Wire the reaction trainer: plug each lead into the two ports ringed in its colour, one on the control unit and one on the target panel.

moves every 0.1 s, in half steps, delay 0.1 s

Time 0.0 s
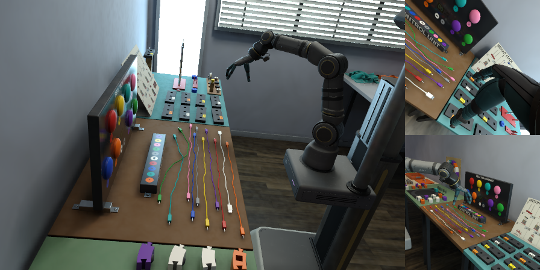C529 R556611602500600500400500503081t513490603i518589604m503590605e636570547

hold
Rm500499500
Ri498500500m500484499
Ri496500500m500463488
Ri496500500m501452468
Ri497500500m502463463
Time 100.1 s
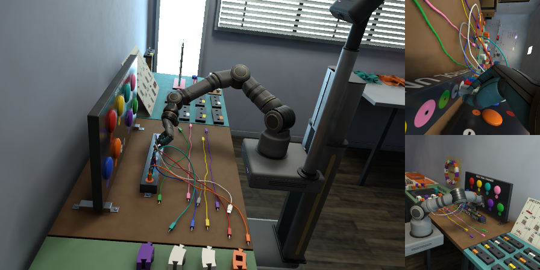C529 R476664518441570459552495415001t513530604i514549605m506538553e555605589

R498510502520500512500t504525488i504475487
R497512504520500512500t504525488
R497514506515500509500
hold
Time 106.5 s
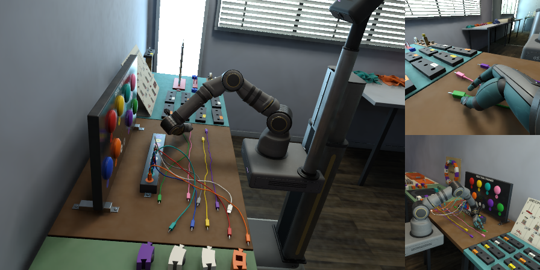C529 R497678584473564572594500534009t513524605i513554606m505537562e543603563

hold
R499502506
Rt499503500i500496500
Rt499505500i500494500
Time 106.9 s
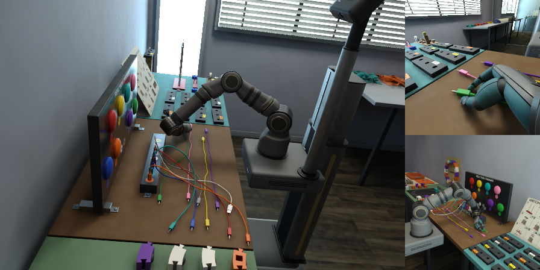C529 R496679586473564572594500535008t513525605i513554606m505537562e543604563

R500502502i500493500
Rt500505500i501493500
Rt500502499i501496499
Rt500506498i501492497
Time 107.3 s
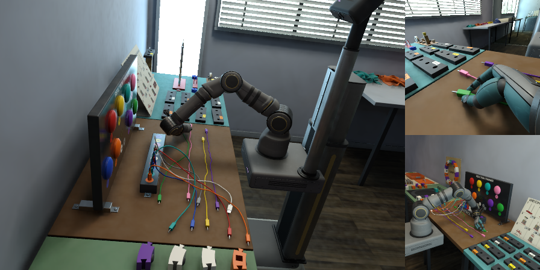C529 R497679586473564572594500535003t513528605i513549607m505537562e543604563

Rt500511496i502488495m500500497
Rt500514495i502488494
hold
Rt500514496m500500497
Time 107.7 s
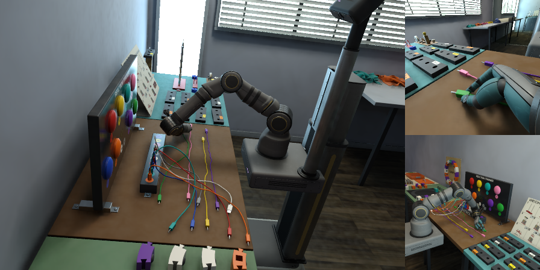C529 R496679586473564572594501535002t514528605i514547606m505537559e543604563

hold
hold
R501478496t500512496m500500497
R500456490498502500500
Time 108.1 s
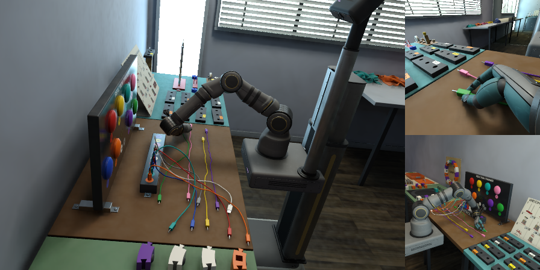C529 R496679586473564572594501535001t514529604i514548605m505537557e543604563

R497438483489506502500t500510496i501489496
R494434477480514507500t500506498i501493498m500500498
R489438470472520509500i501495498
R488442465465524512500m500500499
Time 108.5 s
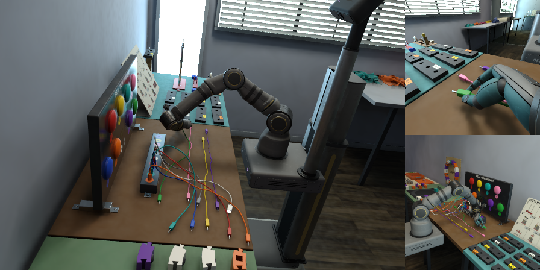C529 R496671584475568569595504531002t513528604i513548606m505537554e546599563

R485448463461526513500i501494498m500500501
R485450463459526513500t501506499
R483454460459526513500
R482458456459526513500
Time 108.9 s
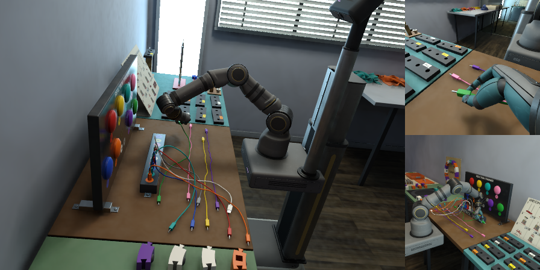C529 R494663577479579557598515516002t513528604i513549605m505537555e548596565

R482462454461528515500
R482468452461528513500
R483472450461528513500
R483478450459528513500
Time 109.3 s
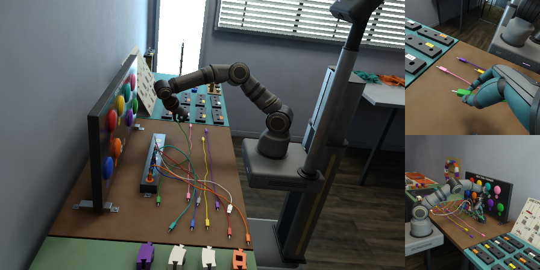C529 R491658570480588543597524497002t513528605i513549605m505537555e549596566

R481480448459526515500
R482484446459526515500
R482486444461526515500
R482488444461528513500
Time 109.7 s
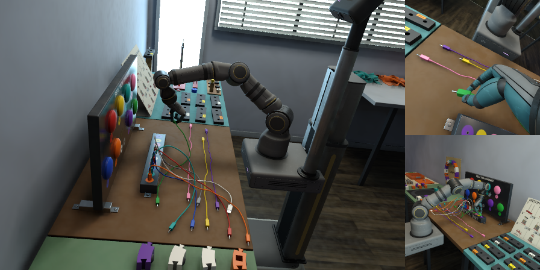C529 R488655561478594526593528478002t513528605i513549605m505537555e549596568

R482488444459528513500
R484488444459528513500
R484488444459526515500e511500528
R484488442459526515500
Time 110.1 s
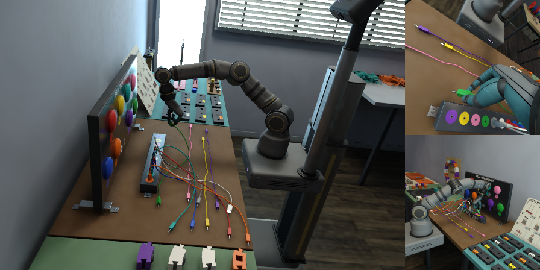C529 R486654551474596509586528458002t513528605i513549605m505537555e550596571

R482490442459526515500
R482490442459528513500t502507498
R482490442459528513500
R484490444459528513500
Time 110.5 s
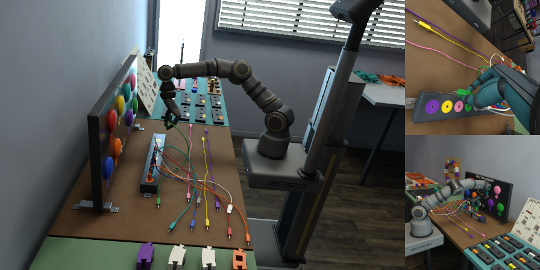C529 R483652542466594493577523441002t513528605i513549606m505537555e553596575

R484492446459526515500t501508498i501492498
R483498450461526515500t501507498i501493498m500500499
R481512458461526515500t501508498i501492498
R480526466461528513500t501506498i501493498
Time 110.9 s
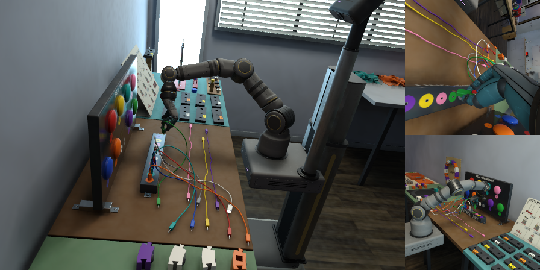C529 R480651533458588479566514426002t514529605i513549606m505537555e556595580

R478536476461526513500t501508497i501492497
R481542484463524512500t501506498i501493498
R484544489474518509500t501508498i501492498
R489544494482512507500t501509497i501491497
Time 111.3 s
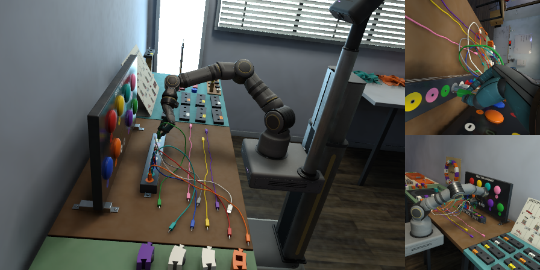C529 R476656528448580468555502416002t514528604i513549606m505537554e557600587

R494530497t501506498i501494498
R498518500m500500501
hold
hold
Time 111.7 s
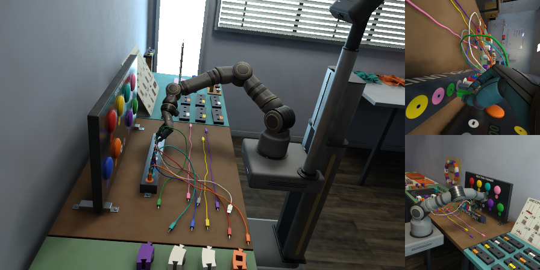C529 R475661528445576466552499414002t514528604i513549606m505537554e556602589

R500500500
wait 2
R502498502497500495500
R502498502493500493500
R500504498
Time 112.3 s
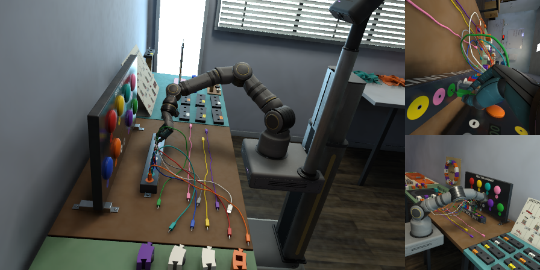C529 R475661528446577465551497414002t514528604i513549606m505537555e556603589

R499508494
R498512491
R499510496
R498508498
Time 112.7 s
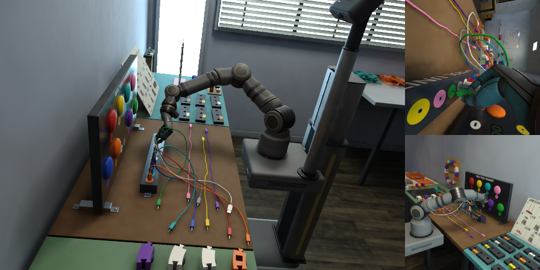C529 R475663527448577464551495414002t514528604i513549606m505537555e555604589

R500504500
hold
Rt500506499i501493498
Rt500508498i501492497
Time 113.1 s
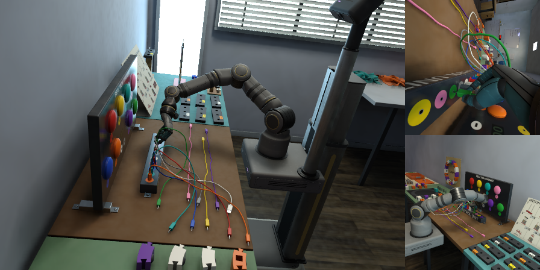C529 R475663527448577464551495414002t513528604i513549606m505537555e555604589

Rt501509498i502491497m500500499
Rt502513496i502487495
R500504502506500503500t503522491i504478490
R499506504511500506500t505532483i507468481
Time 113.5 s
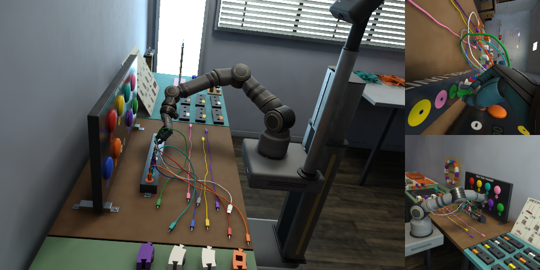C529 R475663527448577464551495414001t513529604i513548606m505537554e555604589

R499512504517500509500
R499516504518500511500t505532483m500501499
R497520504517500509500t505531483i507468480
R495522503513500506500
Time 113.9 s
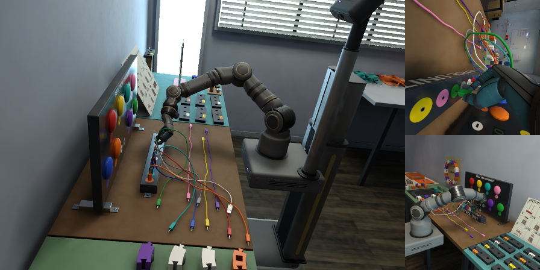C529 R475664527444577470552505414000t513530604i513548605m505538553e556602588

R495520505
R495520507
R495520507
R495520505
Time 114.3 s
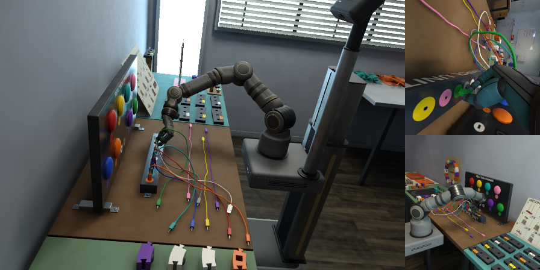C529 R475665527442577472552508415000t512531604i513549606m505538553e556601587

R495518503502500500500
hold
hold
hold
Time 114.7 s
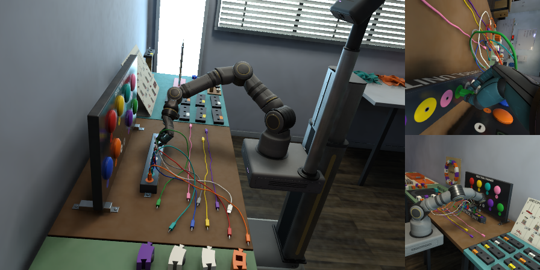C529 R475666527442577472552508415000t510531603i513549606m505538553e556601587

R493518505
R491520506t507531482i508465478
hold
hold
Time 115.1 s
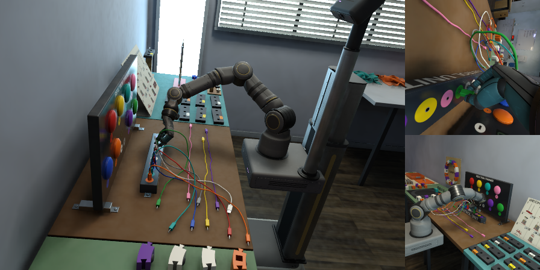C529 R475666527442577472552508415000t509532603i513549606m505538553e556602587

hold
R493516505
hold
hold
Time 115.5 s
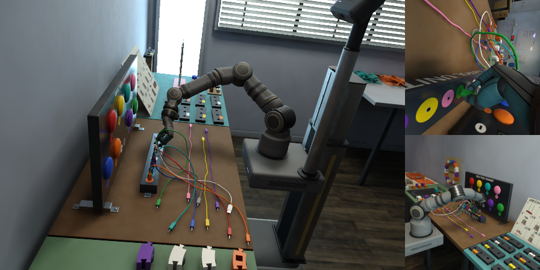C529 R475666527442577472552508415000t508531603i513549606m505538553e556602587

R493508505t508526487i507470483m500500499
R493502505t505518493i504478490
R493500505t502507498i501492498m500499500
Rt500499500i500501500m500500501
hold
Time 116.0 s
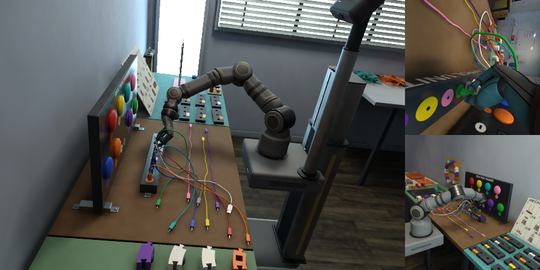C529 R475666527442577472552508415001t508530603i513551606m505538553e556601587

Rt500498499i500501499
Rt500498499i500501499
Rt501494500i500504499m500500501
Rt502495501m500498503
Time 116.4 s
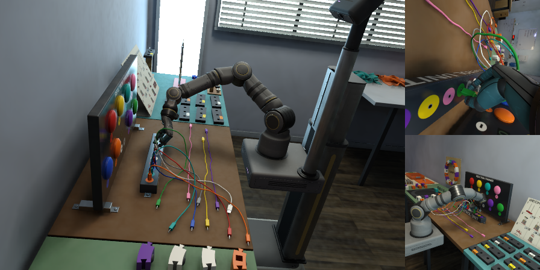C529 R474666528442577473552509415006t508528603i513554605m505538554e556602587

Rt503496502m500499503
R502494498494500499500t503498501i500501500m500499506
R502488498488500498500i500499500
R505484497484498499500m500501503
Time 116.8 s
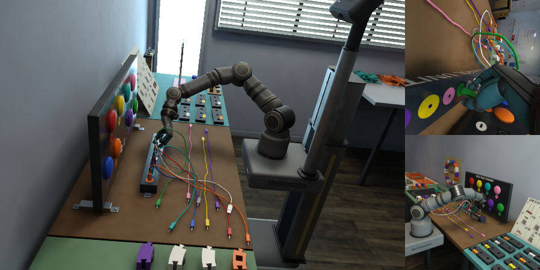C529 R475666527443577471552507415010t512524604i513556605m506536559e556602587

R503484496484498499500m500500502
Rm500500502
hold
hold
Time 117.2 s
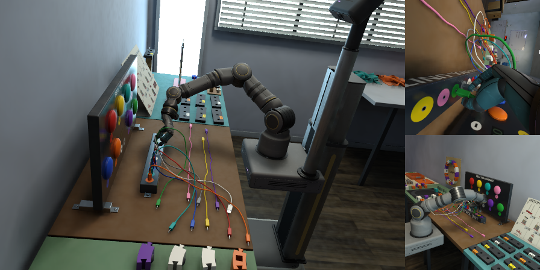C529 R475664527443575466553501415010t512524604i513555605m506537562e556604589

R500498500498500500500t501501500i500498500
Rt501504500i500496500
Ri500496500
R500500502i500496500
Rt500503500i500495500
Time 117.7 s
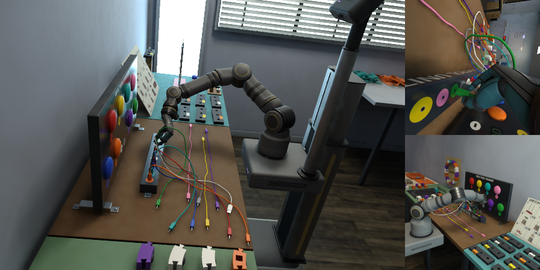C529 R475664527443575465552500415005t513526604i513552605m506537562e556604590

Rt500503500
Rt500499500i500498500
Rt501503499i501496498
R500500500t501508498i502491497m500500498
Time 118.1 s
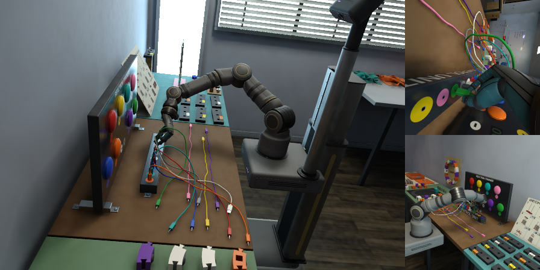C529 R475664527443574465553500415004t513527604i513550606m506537562e556604590

Rt501512496i502489495m500500497
Ri501490496
Rt501511496i501489496m500500497
hold
